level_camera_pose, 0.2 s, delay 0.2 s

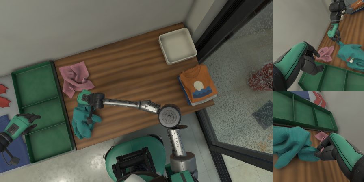R -275 1046 111, 1 100 -1, -96 1 29, 0, tips 16 39 126, 17 52 126, 6 45 63, -10 43 56, -22 42 51. L -476 894 2, 15 96 22, -51 26 -82, 16, tips 15 -25 124, 15 -69 125, 6 -43 75, -9 -40 66, -21 -39 59. Base. Camera 1164, 0 99 17, 100 0 0
R431761278501600499404501529000t500500500i500500500m500500500r500500500l500500500 L381724250515596522449526418016t500500500i500500500m500500500r500500500l500500500 B500500500

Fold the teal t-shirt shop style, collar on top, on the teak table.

R432757278500600502405500530000t502524490i504477490l501499500 L381724250515596522449526418017l500500499
